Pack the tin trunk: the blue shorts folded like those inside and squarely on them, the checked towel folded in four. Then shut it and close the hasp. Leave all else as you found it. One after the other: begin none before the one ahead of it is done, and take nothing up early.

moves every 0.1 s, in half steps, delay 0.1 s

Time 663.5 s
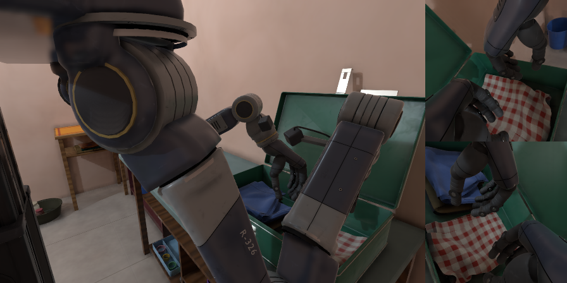C516 R559574357493599486533516593021t515529624i521564625m504565625r488565622l472567609e516571301 L543574380489597479401489504021t515471624i521435625m504435625r488435621l473433609e463563421

hold
R498496501 L497496499
R498486501e504484498 L497486499e502484504
R496470500e501470497 L498470501e500468504
R496456500e502458499 L496458502e501458502
R496448500e507454501 L496448500e504454500
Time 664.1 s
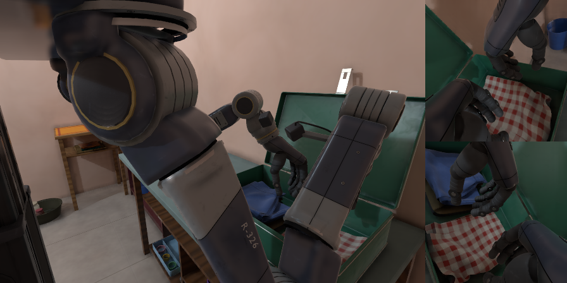C516 R559569357493599486533516593021t515529624i521564625m504565625r488565622l472567609e516566301 L543568379489597480401490504021t515471624i521435625m504435625r488435621l473433609e463558421

R498450501e507454501 L496450500e504454500
R498454501e505456502 L498454501e503456501
R498456501e503458501 L498458501e501458502
R498456501e503458501 L498456501e502458499
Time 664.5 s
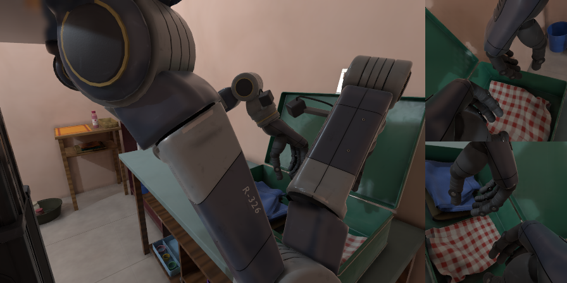C516 R559559357493599486533516593021t515529624i521564625m504565625r488565622l472567609e517556301 L543559379489597480401490504021t515471624i521435625m504435625r488435621l473433609e464548421

R496460500e500460500 L496460500e500460500
R496460500e500460500 L496460500e500460500
R497460499e500460500 L498460501e500460500
R498460501e501460502 L498460501e500458500
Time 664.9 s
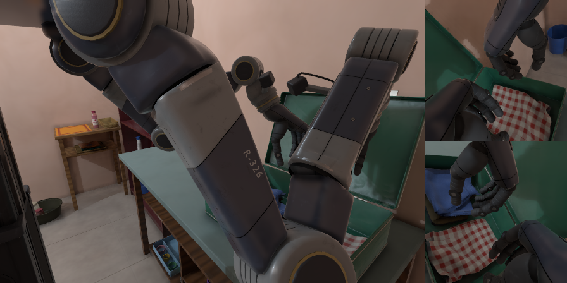C516 R559550357493599486533516593021t515529624i521564625m504565625r488565622l472567609e517547301 L543550379489597479401489504021t515471624i521435625m504435625r488435621l473433609e464539421

R498466501e496462500 L498466501e497462499
R496478502e491470500 L496478500e495472498
L496492500
R496498500
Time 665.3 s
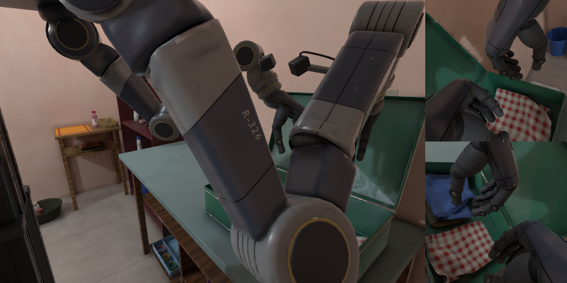C516 R559544358493599486533516593021t515529624i521564625m504565625r488565622l472567609e515541301 L543544379489597480401489504021t515471624i521435625m504435625r488435621l473433609e463533421

hold
hold
hold
R509474513503504496500 L472498516503506496500t500501500i500499500m500499500r500499500l500499500
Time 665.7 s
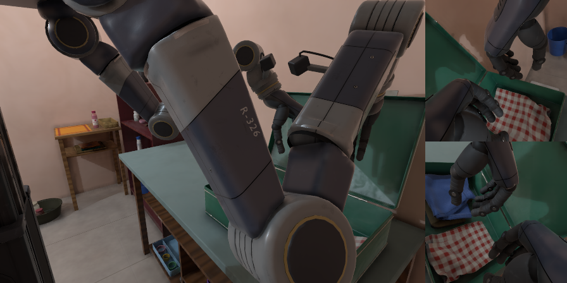C516 R559545357493599486533516593021t515529624i521564625m504565625r488565622l472567609e516541301 L543545380489597479401489504021t515471624i521435625m504435625r488435621l473433609e463533421

R520452528506510495500t500499500i500501500m500501500l500501500 L446498531504510494500t500502500i500498500m500498500r500498500l500498500
R524444535509512496500 L436500538504512494500
R524448535509512496500r500501500 L436502538505512496500t500503500i500498500m500498500r500498500l500498500
R527450533508512494500 L437502535505512496500
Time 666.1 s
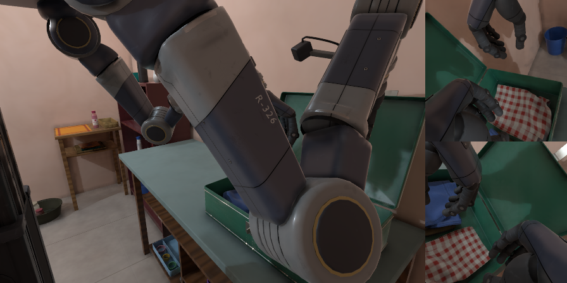C516 R564535363495599491539510591022t515528624i521565625m504565625r488565622l472568609e525536303 L533545386492598483401493510024t515472624i521433625m504433625r488433621l473431609e452540423

R527452533508512494500i500501500 L439502534505514496500m500498500r500498500l500498500
R528454535508512494500 L439504534505512496500i500499500
R528458535508512494500t500499500m500501500l500501500 L439504534505512496500t501502500i500498500m500498500l500498500
R529460537508512494500 L437504535505512496500r500499500
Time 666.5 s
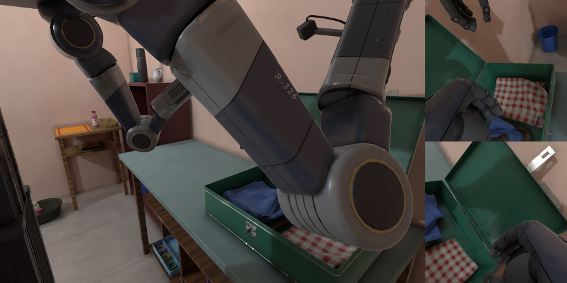C516 R571525371499600497548503588023t515528624i521566625m504565625r488566622l472568609e532530308 L520546394494599487402497519028t514474624i521432625m504431625r488431621l473429609e439545422

R529462537508512494500r500501500 L437504535504512494500t500502500r500498500l500498500
R530464539508512494500 L438504533504512494500t500501500i500499500m500499500
R530466539508512494500 L438504533503512496500t500501500i500499500m500499500
R530470539508510494500 L438506533502512495500t500501500i500499500l500499500
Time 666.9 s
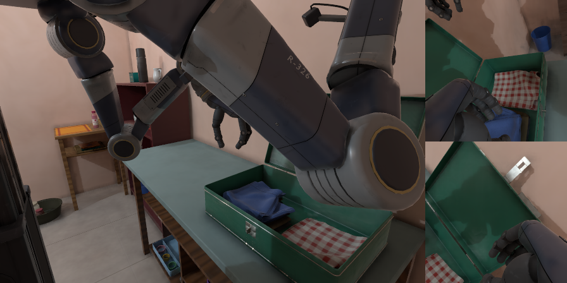C516 R578517380503600503556496583024t515527624i521566625m504566625r488567622l472569609e538524313 L506547401498599490404501528031t515476624i521430625m504430625r488429622l473427609e427550416

R532476538508510494500t500499500i500501500m500501500l500501500 L438508533502510495500t500502500i500499500m500499500r500499500l500499500
R533478540508512494500e516478519 L438510533502510495500i500499500l500499500
R533480540506514495500r500501500 L438512533501512493500i500498500m500498500r500499500l500498500
R534482541506514495500 L438512533501512493500t500501500i500499500r500499500
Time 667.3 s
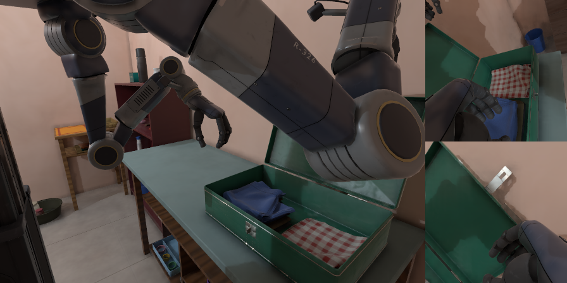C516 R587512390507599509563489577026t515527624i521567625m504567625r488567622l472570609e542519318 L492549410503600491407507537035t515478624i521428625m504428625r488428622l473426609e416552403

R535482543505512493500t500499500i500501500l500501500 L440514532502510495500t500501500i500499500r500499500
R535482543505512493500 L439514530500510496500t500501500r500499500
R535482543505512493500m500501500 L437516531500512496500t500502500i500499500m500499500r500498500l500499500
R537484544505514493500 L437516531502512495500i500499500r500499500
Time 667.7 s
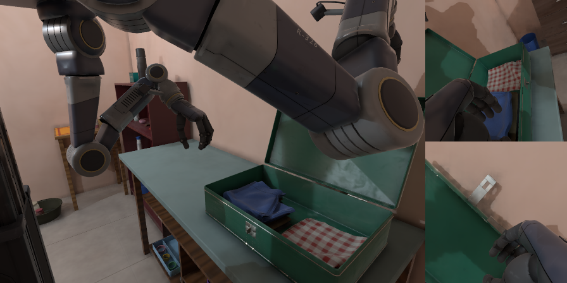C516 R594509399512599511569484571027t514526624i521568625m504567625r488568622l472570609e544514325 L480552416507599490410510543037t515479624i521427625m504427625r488427622l472425609e413551392

R535486543506512495500r500501500l500501500 L441516529502510495500i500498500m500498500r500499500l500498500
R525490532505508496500 L455514522500508496500r500499500
R517494521503506496500 L471510514501506497500
R512496514503506496500 L478506509e489502505
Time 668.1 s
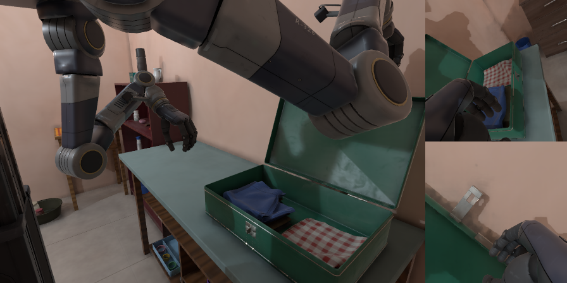C516 R601506407516598513574480565027t514526624i521568625m504568625r488569622l472571609e545510330 L469555421511599490414514549040t515480624i521426625m504425625r488425622l472423609e414551388

R511496513 L479506508500502500500e479502512
R512496514501504497500 L479506508499504498500e479500512
R512496514503504496500t501499500i500501500m500501500 L477506511501504497500t500501500e482498509
R514496520503506496500 L473508513501504497500e478498509
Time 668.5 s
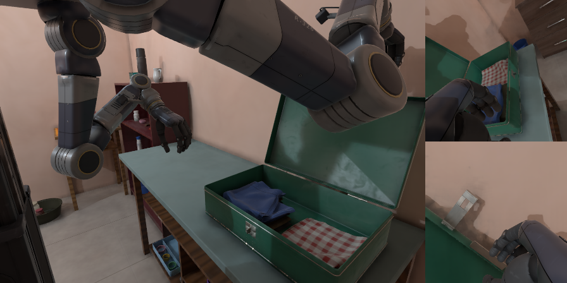C516 R605506411518597514575477562027t515526624i521568625m504568625r488569622l472571609e545508333 L465557423512599490416515552040t515480624i521425625m504425625r488425622l472423609e409551389

R519498524503506496500t500499500 L467510514501504497500e471498510
R519496526503506496500 L463510516501506497500e469496510
R517496521503506496500 L469510515501506497500e476496510
R508498512 L484506508e489498505
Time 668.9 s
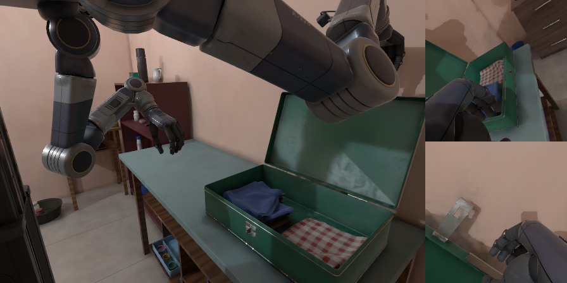C516 R609505416520597515578475558029t515525624i521569626m504569625r488569622l472571609e546505337 L459559427514599490418517555041t515481624i521425625m504425625r488425622l472423609e403550391

hold
hold
hold
hold
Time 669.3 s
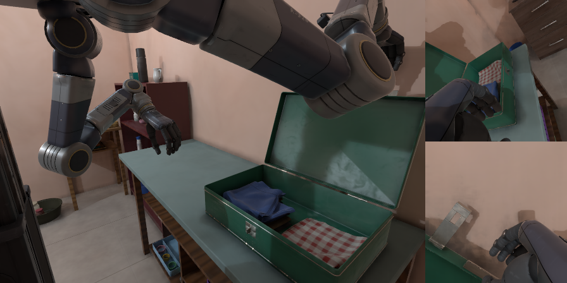C516 R610505417521597515578474557029t515525624i521569626m504569625r488569622l472571609e546505337 L458559427514599490419517556041t515481624i521425625m504425625r488425622l472423609e402550391

R496496497
L498498496
hold
R498498496
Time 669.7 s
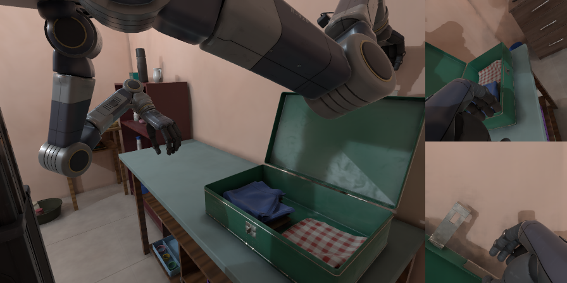C516 R610505417521597515578474557029t515525624i521569626m504569625r488569622l472571609e546505337 L458559427514599490419517556041t515481624i521425625m504425625r488425622l472423609e402550391

hold
L497500499
R499502498
R501510502
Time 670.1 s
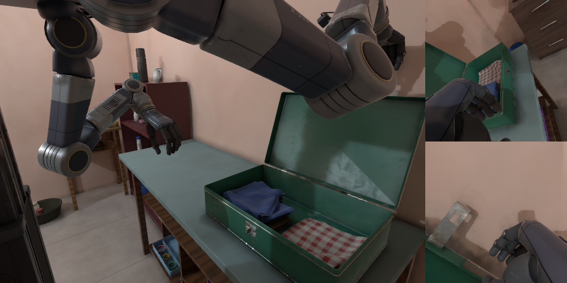C516 R610505417521597515578474557029t515525624i521569626m504569625r488569622l472571609e546505337 L457559427514599490419517556041t515481624i521425625m504425625r488425622l472423609e402550391

R501518502m500499500
R501522502
R504520503t500501500i499498500
R504520503i500499500
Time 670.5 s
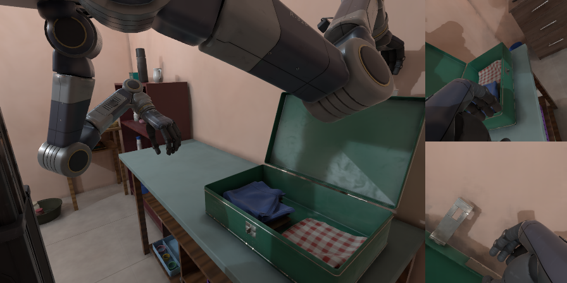C516 R611509417521597515578474557029t515525624i521569626m504568625r488569622l472571609e545507337 L457559427514599490419517556041t515481624i521425625m504425625r488425622l472423609e402550391

R503520501i500499500r500499499l500499500
R501520502
R501518502
hold
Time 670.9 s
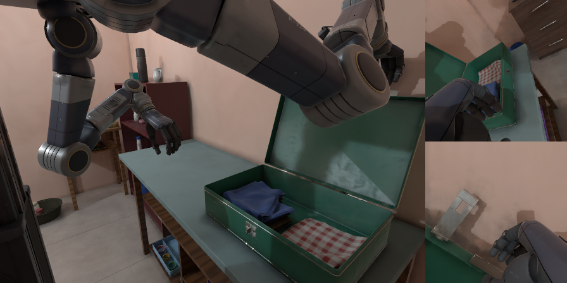C516 R612515418521597515578474557027t515526624i521568626m504568625r488568621l472570609e544509337 L457559427514599490419517556041t515481624i521425625m504425625r488425622l472423609e402550391

hold
Rt500501500i500497500m500498500r500498500l500497500
Rt500502500i500498500m500499500r500497500
Rt500501500i500498500m500499500r500499500
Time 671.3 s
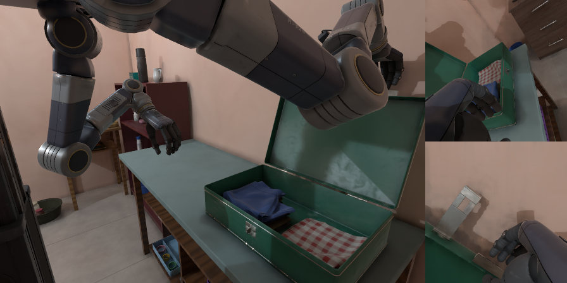C516 R612515418521597515578474557026t515526624i521566626m504567625r488567621l472569609e544509337 L457559427514599490419517556041t515481624i521425625m504425625r488425622l472423609e402550391

Rt500503500i500498500r500499500
Rt501509498i500494498m500497499
Rt499500500i500499500m501500500
Rt500504499i500497499m500498500r500497500l500497500
